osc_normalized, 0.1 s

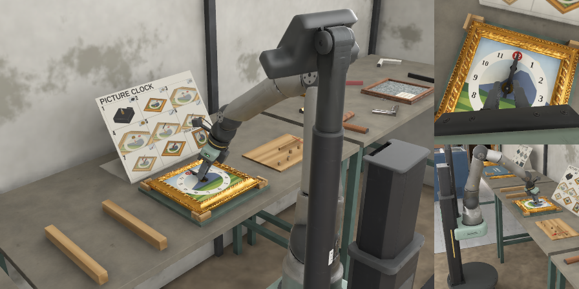R 516 -85 60, 41 16 -90, 36 -93 0, 23. Base. Camera -457 782 764, 65 -63 -42, -70 -71 -3

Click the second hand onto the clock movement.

[-0.002, -0.016, 0.038, 0.000, 0.000, 0.000, 0.58, 0.000, 0.000, 0.000]
